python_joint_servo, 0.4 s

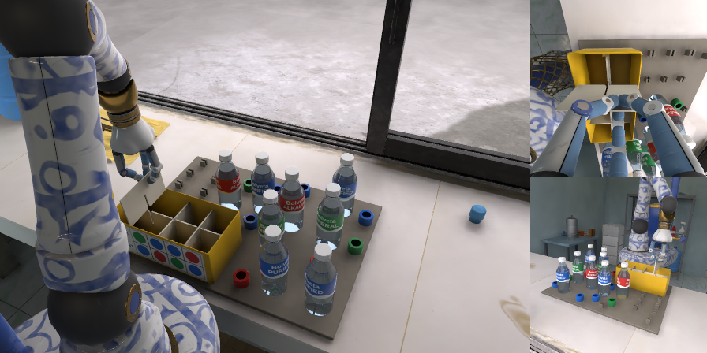R joints -36 14 17 116 -9 50 72, 319 297 179, 5 -2 -100, 97 -24 5, 0, tips 0 -7 146, 6 3 146, -9 5 146. Torso joints 590. Base. Camera -18 -388 748, 56 54 -63, 67 -74 -3
arm.servo_j([-0.626, 0.253, 0.293, 2.019, -0.161, 0.868, 1.256])
arm.gripper.move(0.000)
arm.move_thumb(0.000, -0.007, 0.146)
arm.move_index(0.006, 0.003, 0.146)
arm.move_middle(-0.009, 0.005, 0.146)
torso.move(0.590)
base.move(0.000, 0.000, 0.000)

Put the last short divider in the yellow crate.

arm.servo_j([-0.617, 0.319, 0.287, 1.999, -0.156, 0.852, 1.236])
arm.move_thumb(0.000, 0.003, 0.140)
arm.move_index(-0.008, -0.005, 0.137)
arm.move_middle(0.006, -0.003, 0.137)
